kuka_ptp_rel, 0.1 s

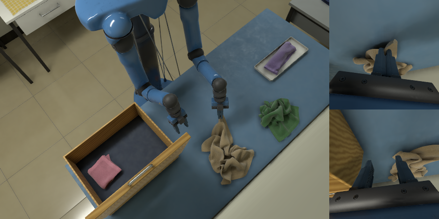R joints -1 9 126 -1 -113 1, 506 -211 976, 37 0 -93, 1 100 0, 51. L joints -19 16 99 5 -89 -24, 578 27 901, 38 -22 -90, 67 74 10, 4. Torso joints 677. Base. Camera 952 -582 2425, -37 23 -90, 64 76 -7

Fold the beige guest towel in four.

R: PTP_REL {A1 0.02, A2 -0.03, A3 0.06, A4 0.01, A5 -0.02, A6 -0.01}
L: PTP_REL {A1 1.91, A2 -1.38, A3 3.21, A4 1.40, A5 -1.06, A6 -4.95}
L: GRIP(0.0)
